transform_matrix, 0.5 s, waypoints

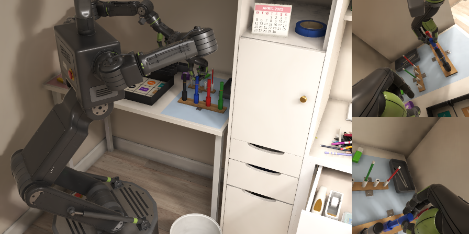R 491 -34 141, -1 0 -100, 99 -13 -1, 8, tips 15 36 124, 24 59 125, 6 58 125, -10 40 65, -21 39 59. L 454 183 194, -1 -1 -100, -71 70 0, 8, tips 15 -30 124, 15 -63 125, 7 -43 74, -9 -40 66, -21 -39 59. Base. Camera -402 -1419 1006, 41 73 -55, 87 -49 0
right matrix: 0.134 0.991 -0.007 0.491 0.991 -0.134 -0.001 -0.034 -0.001 -0.007 -1.000 0.141; gripper: 0.008; thumb: 0.015 0.036 0.124; index: 0.024 0.059 0.125; middle: 0.006 0.058 0.125; ring: -0.010 0.040 0.065; little: -0.021 0.039 0.059
left matrix: -0.703 -0.711 -0.007 0.454 -0.711 0.703 -0.008 0.183 0.011 -0.001 -1.000 0.194; gripper: 0.008; thumb: 0.015 -0.030 0.124; index: 0.015 -0.063 0.125; middle: 0.007 -0.043 0.074; ring: -0.009 -0.040 0.066; little: -0.021 -0.039 0.059
base: 0.000 0.000 0.000

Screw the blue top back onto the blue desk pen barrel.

right matrix: 0.969 0.248 -0.002 0.491 0.248 -0.969 0.000 -0.033 -0.001 -0.001 -1.000 0.140; gripper: 0.000; thumb: 0.017 0.053 0.118; index: 0.023 0.051 0.122; middle: 0.006 0.050 0.121; ring: -0.010 0.040 0.059; little: -0.021 0.039 0.054
left matrix: -0.699 -0.715 0.000 0.454 -0.715 0.699 -0.010 0.184 0.007 -0.007 -1.000 0.194; gripper: 0.007; thumb: 0.015 -0.030 0.125; index: 0.015 -0.064 0.125; ring: -0.010 -0.040 0.066
